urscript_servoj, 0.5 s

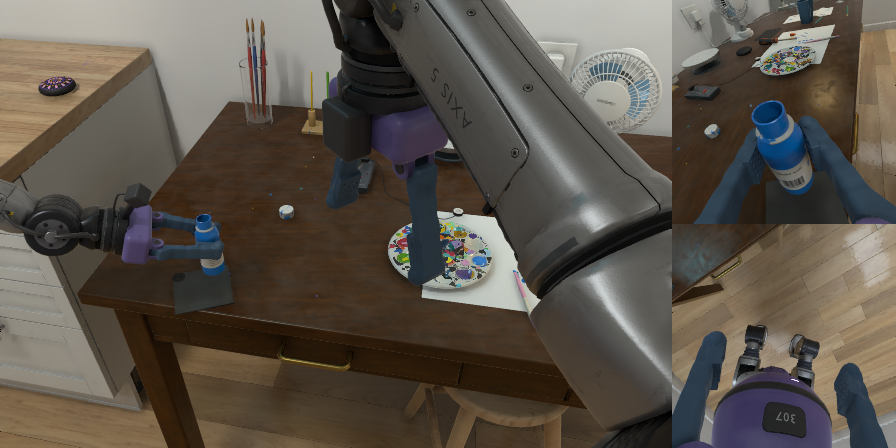R joints 105 -5 -71 70 -81 111 -101, 438 77 343, 0 0 -100, 0 -100 0, 100. L joints 63 107 -106 126 -92 -18 -16, 397 429 101, 89 -30 -35, -32 -95 0, 29. Torso joints 156. Camera 217 -199 628, 42 66 -62, 84 -55 -2
servoj([1.8330, -0.0869, -1.2456, 1.2264, -1.4130, 1.9363, -1.7568]) # right
rq_move(0) # right
servoj([1.1069, 1.8680, -1.8485, 2.1995, -1.6057, -0.3132, -0.2766]) # left
rq_move(182) # left
set_torso([0.156])

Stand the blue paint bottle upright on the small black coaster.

servoj([1.0445, 1.8682, -1.8877, 2.1535, -1.7987, -0.4116, -0.1243]) # left
rq_move(197) # left
